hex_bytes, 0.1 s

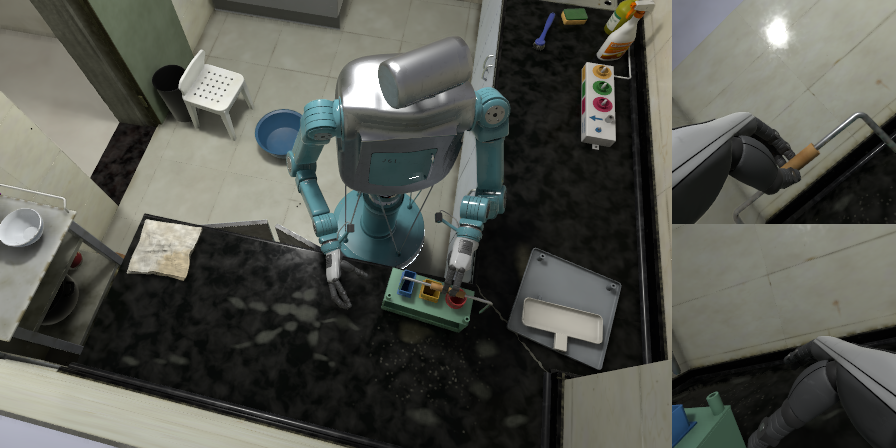R 48 1314 372, 71 47 -53, -48 -23 -85, 96, tips 15 -12 123, 21 106 124, 4 106 125. L 285 1141 328, -21 75 -63, 20 66 73, 11, tips 16 -33 124, 22 -59 126, 5 -60 125. Base. Camera 1449, -1 91 41, 100 1 0

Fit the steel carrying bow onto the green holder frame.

80080080080080080000080080080080080080080080080081285C880800800800FFF800800800800800800800800800800800800
